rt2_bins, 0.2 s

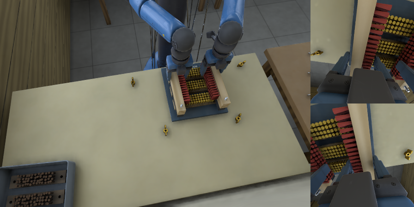R 366 -82 100, 0 0 -100, 0 -100 0, 63. L 366 74 100, 0 0 -100, 0 -100 0, 75. Base. Camera 767 -234 789, -38 5 -92, 16 99 -1

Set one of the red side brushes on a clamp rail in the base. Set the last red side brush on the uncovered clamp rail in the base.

0 128 128 128 128 128 128 50 128 128 128 128 128 128 42 128 128 128
